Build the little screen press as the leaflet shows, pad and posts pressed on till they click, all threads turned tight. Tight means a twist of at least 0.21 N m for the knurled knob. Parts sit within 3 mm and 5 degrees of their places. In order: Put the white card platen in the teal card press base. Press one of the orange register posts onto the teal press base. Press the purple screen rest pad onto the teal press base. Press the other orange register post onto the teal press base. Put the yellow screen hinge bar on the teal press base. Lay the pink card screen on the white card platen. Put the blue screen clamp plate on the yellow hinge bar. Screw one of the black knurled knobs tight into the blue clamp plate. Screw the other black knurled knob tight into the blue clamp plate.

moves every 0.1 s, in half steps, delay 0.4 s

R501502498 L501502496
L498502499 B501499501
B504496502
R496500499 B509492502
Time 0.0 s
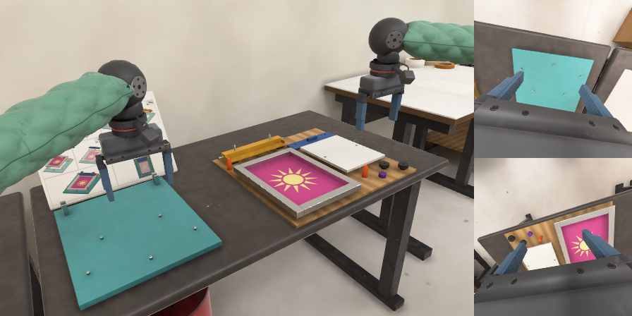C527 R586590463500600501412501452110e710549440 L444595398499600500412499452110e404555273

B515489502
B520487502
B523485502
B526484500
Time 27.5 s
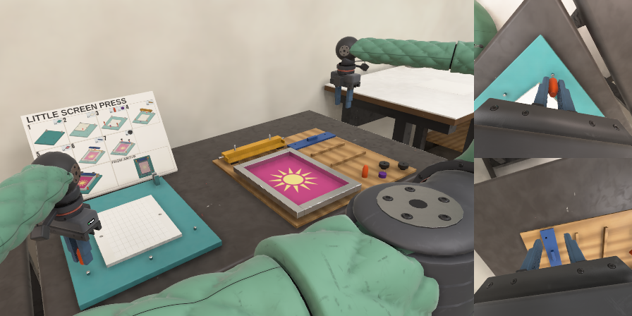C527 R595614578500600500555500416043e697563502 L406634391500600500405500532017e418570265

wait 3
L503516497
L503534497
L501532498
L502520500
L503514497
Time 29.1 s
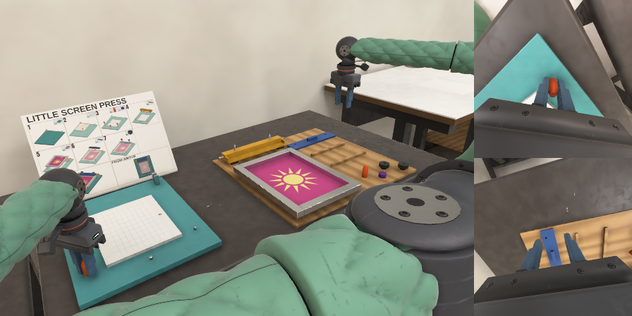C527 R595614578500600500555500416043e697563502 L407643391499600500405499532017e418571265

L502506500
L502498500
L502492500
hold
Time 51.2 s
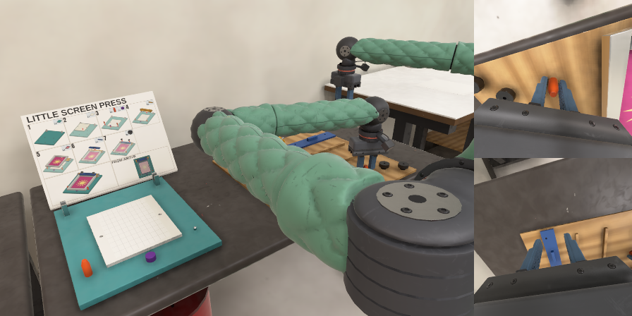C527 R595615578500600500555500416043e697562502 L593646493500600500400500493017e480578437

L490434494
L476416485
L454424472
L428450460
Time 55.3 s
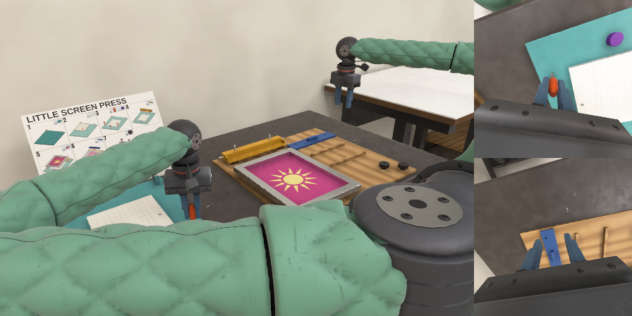C527 R595615578500600500555500416043e697563502 L462634428500600500400500493017e408571314

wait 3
L502516500
L502534500e500510515
L500534500e500508515
L500522498
L501516498
L501512498
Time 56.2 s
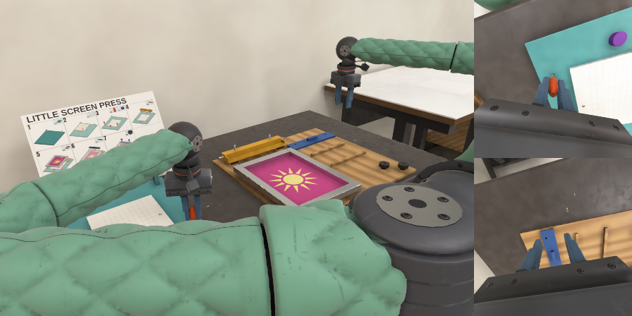C527 R595614578500600500555500416043e697563502 L463637428500600500400500493017e408572315

L500512498
L500514500
L500514500
L500520498
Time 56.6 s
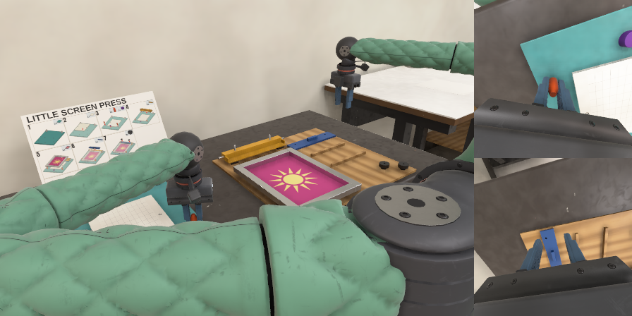C527 R595615578500600500555500416043e697563502 L463642428500600500400500493017e408573315

hold
hold
L500512498
L500506498
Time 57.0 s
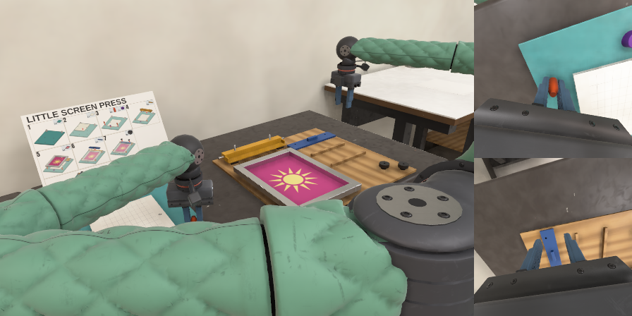C527 R595614578500600500555500416043e697563502 L463643428500600500400500493017e408574315

L500498498
L500492498
hold
hold
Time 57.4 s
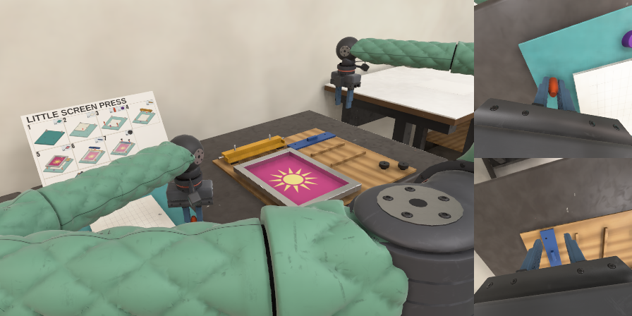C527 R595615578500600500555500416043e697563502 L463643428500600500400500493017e408574315

L500492500500500500527
hold
hold
hold
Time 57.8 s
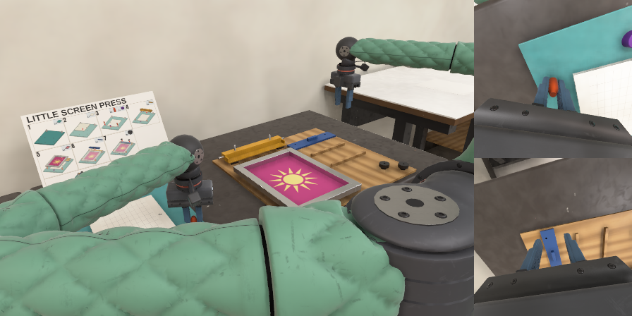C527 R595615578500600500555500416043e697563502 L463643428500600500400500493017e408574315

L501496498
hold
L501484498
L501460498
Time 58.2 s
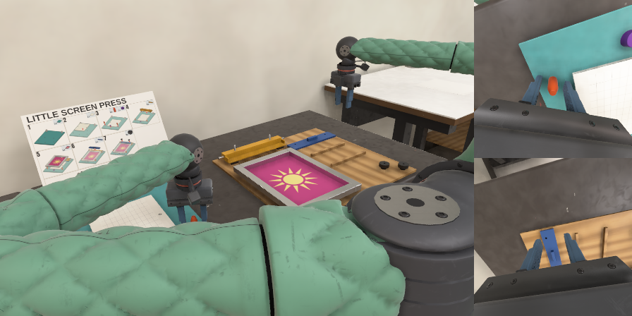C527 R595614578500600500555500416043e697563502 L462643428500600500400500493044e408574315

L505440511500508500500
L513430536500520500500e499476552
L522440564500526500500e498478583
L530466585500526500500e504490606
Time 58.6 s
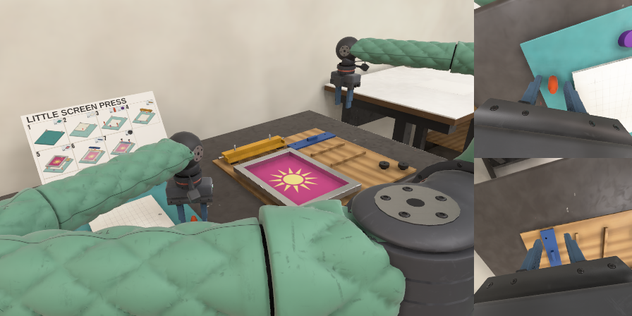C527 R595615578500600500555500416043e697563502 L463640428500600500400500493044e408573315

L533488597500526500500e509500619
L534492603500526500500e514500622
L534492601500526500500e520502621
L533492597502524500500e524502612
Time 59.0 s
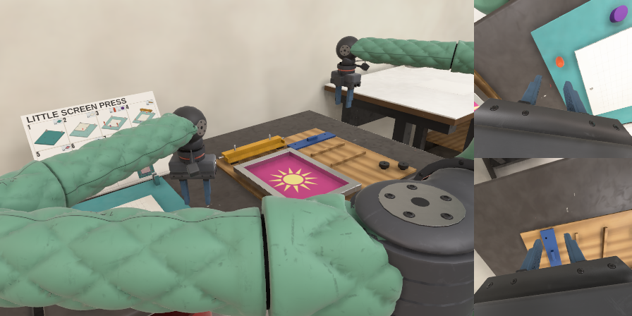C527 R595614578500600500555500416043e697562502 L466628438500600500400500507044e408568323

L535492598502524500500e528504613
L533492599502524501500e534502611
L533494599502524501500e537504608
Re481514507 L533496599500524500500e541506607
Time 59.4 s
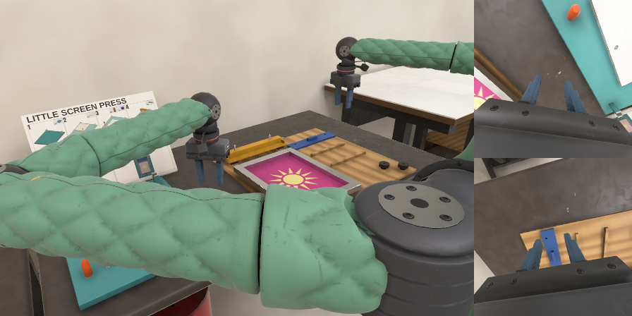C527 R595615578500600500555500416043e697563502 L473627460501600499404501527044e411568347

L533494599500524500500e547506604
L532492601502526500500e551508603
L531490597502524501500e555502597
L531492597502524501500e559506596
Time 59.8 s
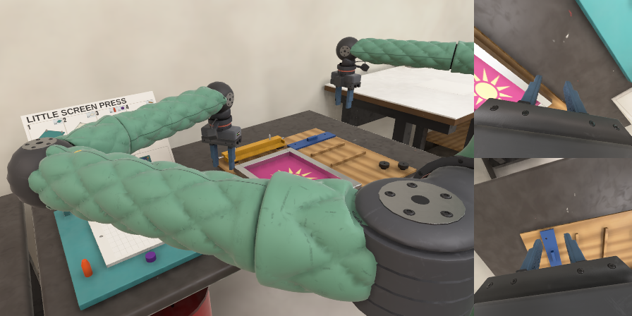C527 R595615578500600500555500416043e697562502 L481626482500600500410501543044e418567369

L531494597502524500500e566508597
L531490599502524500500
L533494599502524501500
L531492597502524501500
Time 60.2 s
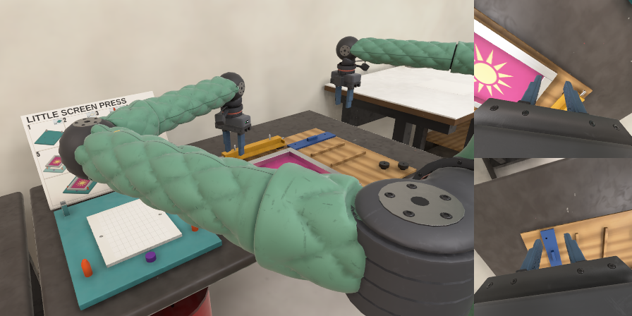C527 R595615578500600500555500416043e698563502 L489625504500600499420501560044e429566390

L530494596502524500500
L531498597502526500500e594510588
L526508580502520501500e586508573
L516524546502510501500
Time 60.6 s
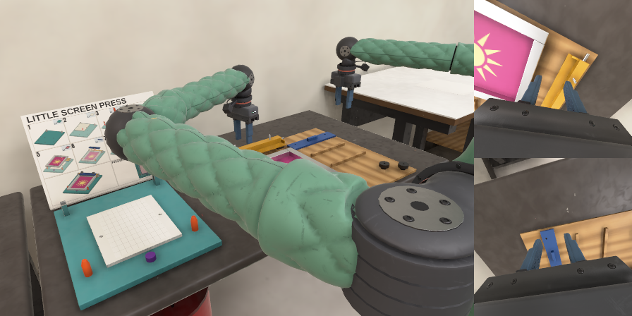C527 R595615578500600500555500416043e698563502 L497624526500600499432501573044e443566408

L502530518502504501500
L497512505
hold
hold
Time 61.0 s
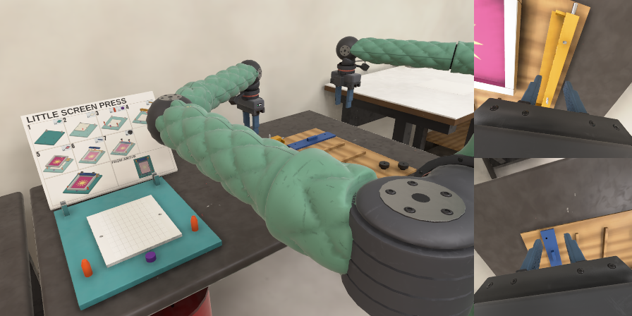C527 R595615578500600500555500416043e698562502 L503625545501600499444501583044e459566424

L501498496500500500500
L499510496
L499528496500502500500
L497542497
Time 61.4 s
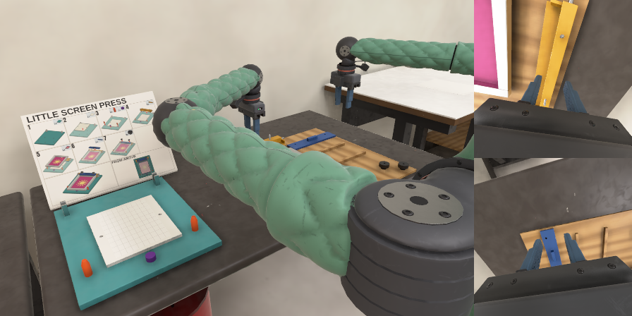C527 R595615578500600500555500416043e698563502 L503629547500600500445500584044e462568426

L500548498
L500544498
L499534496
L499518496e517516512
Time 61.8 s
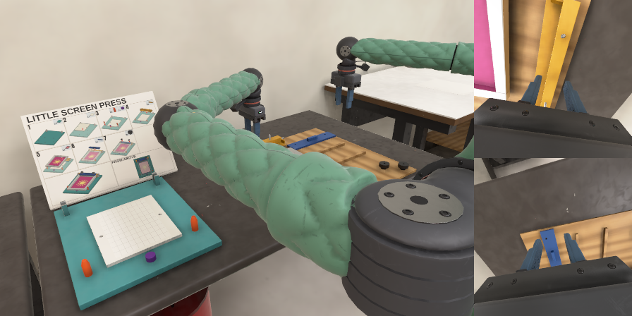C527 R595615578500600500555500416043e698563502 L504633547500600500446500584044e462570426

hold
hold
L500496498
hold
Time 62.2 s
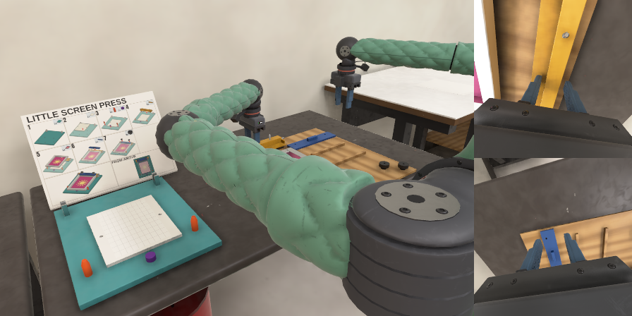C527 R595615578500600500555500416043e698563502 L503642547500600500446500584044e463576426

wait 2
L501496496
hold
L499496496
hold
